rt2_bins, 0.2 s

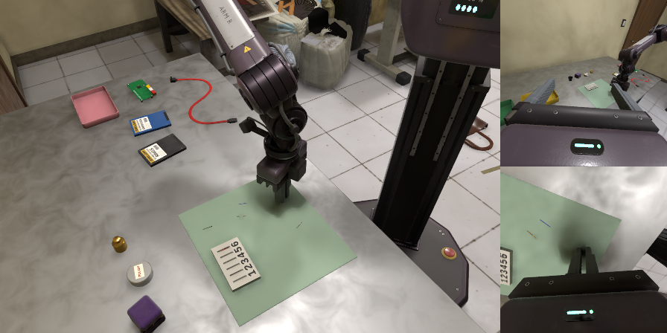R 319 -282 14, 0 0 -100, -97 23 0, 7. L 482 98 323, 25 -95 -18, -96 -26 2, 110. Camera 815 -111 624, -64 -31 -71, -39 92 -5

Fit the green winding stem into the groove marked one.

0 121 129 128 128 128 128 235 128 128 128 128 128 128 0
